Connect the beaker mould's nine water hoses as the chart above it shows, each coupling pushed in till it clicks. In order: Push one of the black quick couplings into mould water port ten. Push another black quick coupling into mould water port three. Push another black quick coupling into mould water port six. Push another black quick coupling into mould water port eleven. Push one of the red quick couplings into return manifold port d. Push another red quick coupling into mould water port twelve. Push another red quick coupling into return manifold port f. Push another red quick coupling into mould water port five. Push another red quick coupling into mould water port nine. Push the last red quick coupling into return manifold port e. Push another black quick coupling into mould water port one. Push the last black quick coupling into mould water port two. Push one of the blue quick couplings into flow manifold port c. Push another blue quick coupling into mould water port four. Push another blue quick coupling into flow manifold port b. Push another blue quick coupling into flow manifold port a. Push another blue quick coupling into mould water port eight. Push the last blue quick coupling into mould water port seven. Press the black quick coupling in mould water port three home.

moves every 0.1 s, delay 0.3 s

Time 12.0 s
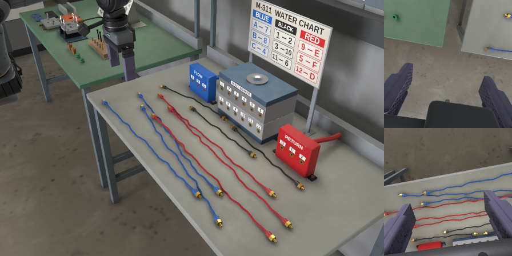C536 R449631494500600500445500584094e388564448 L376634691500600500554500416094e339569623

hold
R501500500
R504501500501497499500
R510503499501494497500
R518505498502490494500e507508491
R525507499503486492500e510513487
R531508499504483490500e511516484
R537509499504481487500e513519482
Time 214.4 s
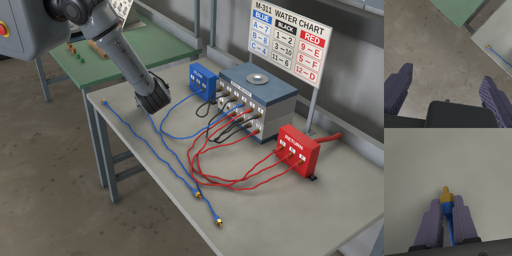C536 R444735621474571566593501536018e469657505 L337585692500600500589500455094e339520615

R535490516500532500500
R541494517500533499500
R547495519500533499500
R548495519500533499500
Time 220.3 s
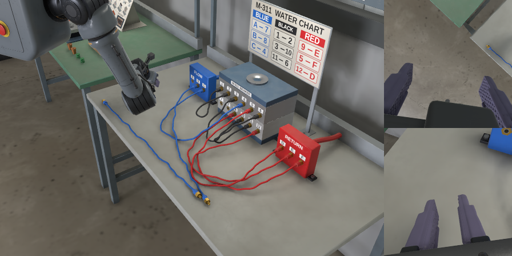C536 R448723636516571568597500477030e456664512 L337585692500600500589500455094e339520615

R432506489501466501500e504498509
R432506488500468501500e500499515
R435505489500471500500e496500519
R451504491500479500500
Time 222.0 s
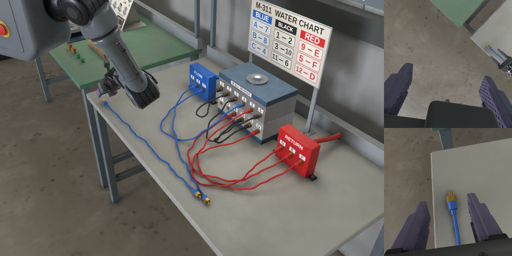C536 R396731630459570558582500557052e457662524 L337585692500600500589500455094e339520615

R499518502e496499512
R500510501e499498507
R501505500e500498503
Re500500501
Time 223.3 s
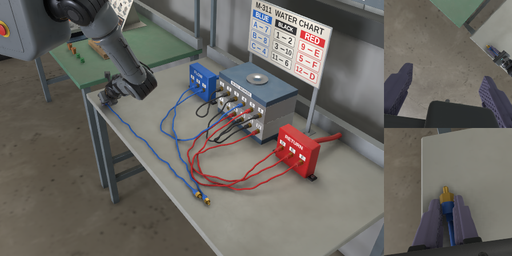C536 R395745633459571557581500558018e454661533 L337585692500600500589500455094e339520615

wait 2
R501490500
R506478501501501500500
R519466505500504500500
R531459507500509500500
R540466510500519500500
R544480509500528500500
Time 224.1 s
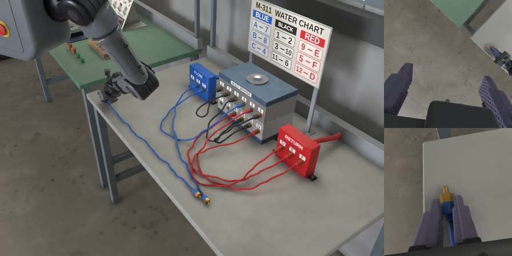C536 R397738633460571558582500557018e459660530 L337585692500600500589500455094e339520615

R549490508500533500500
R555494508500534500500e494505485
R562495509500533500500e493505491
R565496508500533500500
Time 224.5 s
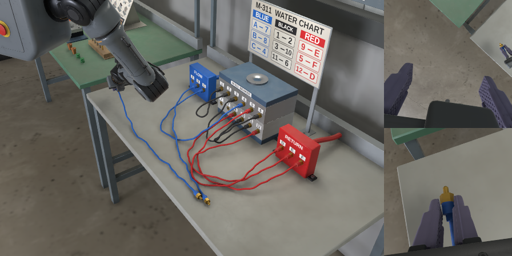C536 R415725637480571568596500528018e464659522 L337585692500600500589500455094e339520615

R566497507500533499500
R565497508500532499500
R565497509500532500500
R564498510500533500500
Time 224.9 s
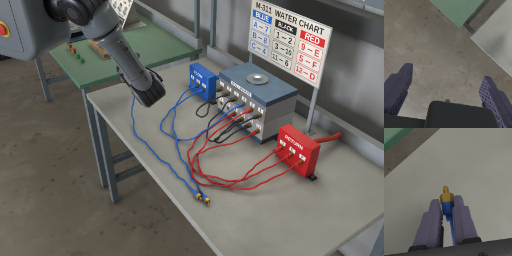C536 R442723641515571569598501478018e462661521 L337585692500600500589500455094e339520615

R562501513500533499500
R557506516499531499500
R546516517499523500500
R534523516500513500500
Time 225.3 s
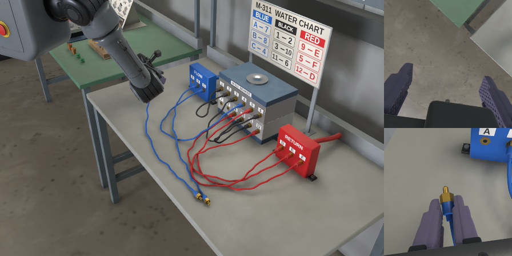C536 R470722645545571554576501435018e459660532 L337585692500600500589500455094e339520615

R522519511500505500500
R513510508
R506505504500500500500
hold
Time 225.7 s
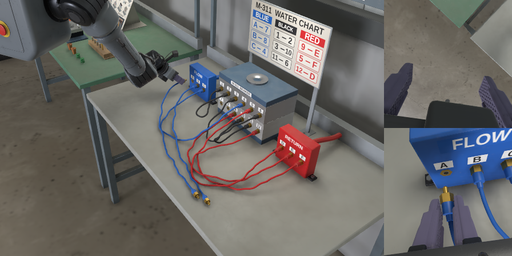C536 R489729651559571538554500416018e452655549 L337585692500600500589500455094e339520615

hold
R500500501
hold
hold
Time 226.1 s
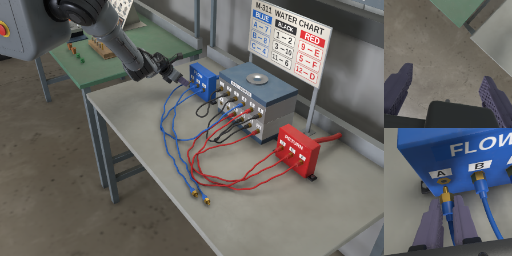C536 R491731653559571538554501416018e451654551 L337585692500600500589500455094e339520615

hold
R502500501500501500500
R505499503
R508499505
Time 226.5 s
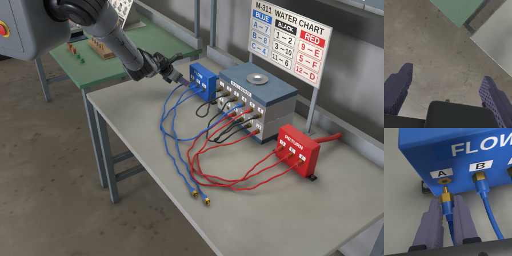C536 R491731653559571538554501416018e451654552 L337585692500600500589500455094e339520615

R509500505
R509499505
R511497505500501499500
R513496506501501498500
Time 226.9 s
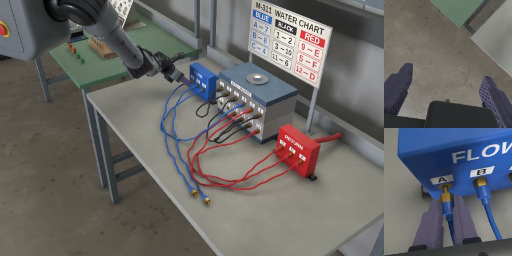C536 R494731655559571538553501415018e451652555 L337585692500600500589500455094e339520615

R514495506
R516494507502500497500
R518493508
R515493506502501497500
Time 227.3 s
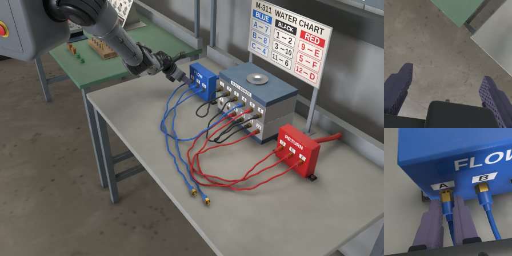C536 R495731656559572537553500415018e451650557 L337586691500600500589500455094e339520615

hold
hold
R509496503501501498500
R504498501501501499500
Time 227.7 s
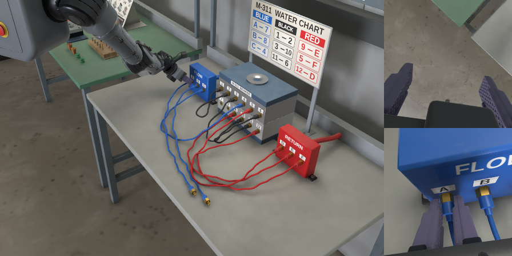C536 R496731656559571537553500415018e451649558 L336586691500600500589500455094e339520615

R501500500500500500500
R499501498e496502498
R498501498
hold
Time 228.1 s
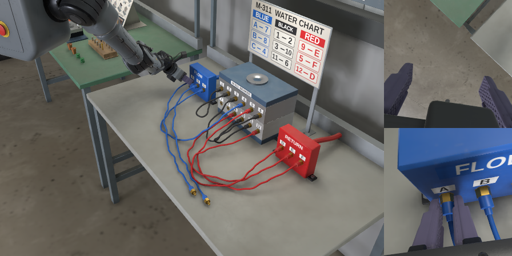C536 R496731656559572537553500415018e451650557 L337585692500600500589500455094e339520615

hold
R499500499500500500500
hold
hold
R499500499
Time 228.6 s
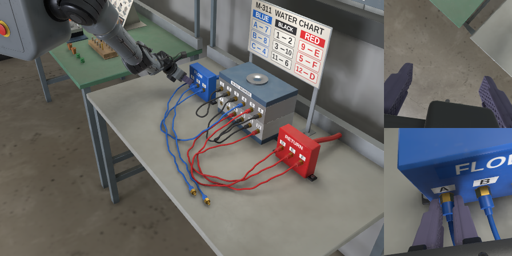C536 R496731656559571537554500416018e450650557 L337585692500600500589500455094e339520615

R499500499500500500511
hold
hold
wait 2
R495494496499500501500
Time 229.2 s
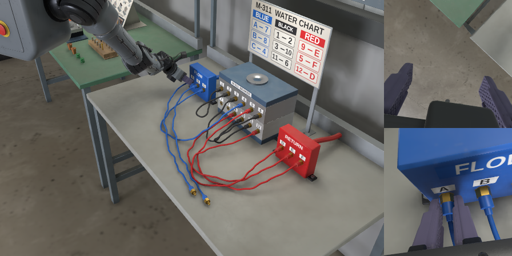C536 R496731656559571538554500416026e450650557 L337585692500600500589500455094e339520615

R489485491
R490475480498501502500e512516465
R496467471497501505500e517516458
R504464463496502507500e519512454
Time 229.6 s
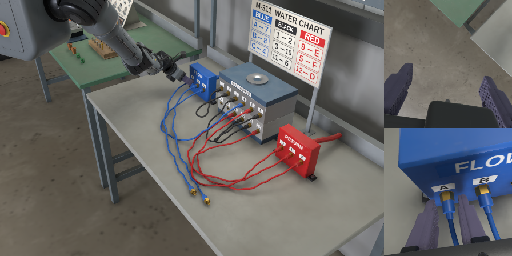C536 R494729655559572537554500416029e452653552 L337585692500600500589500455094e339520615

R515465455495503509500e516510455
R521469449494504510500e508510456
R523473444494506509500e501509459
R522478441495509508523
